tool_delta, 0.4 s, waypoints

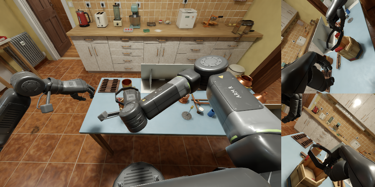R -59 434 327, -5 93 36, -13 -37 92, 0, tips 14 40 123, 24 52 126, 5 54 125, -10 43 56, -22 42 51. L -273 409 342, -3 96 26, -85 12 -51, 19, tips 15 -30 124, 23 -64 125, 6 -64 125, -10 -40 67, -22 -39 60. Base. Head -8 48. Camera 671, 0 74 67, 100 0 0

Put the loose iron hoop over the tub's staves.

R500484535482499511500t507532483i494479490m499481488r500500500l500500500 L500500500500500500499t500500500i500501500m500500500r501500499l500500500 E499500
